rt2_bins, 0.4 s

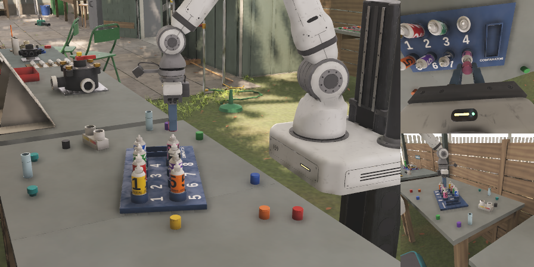R 462 -88 971, 0 0 -100, -27 -96 0, 23. Base. Camera 857 1158 1383, -34 -89 -32, -93 36 -1

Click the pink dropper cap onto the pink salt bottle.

0 128 129 123 128 129 129 228 128 128 128
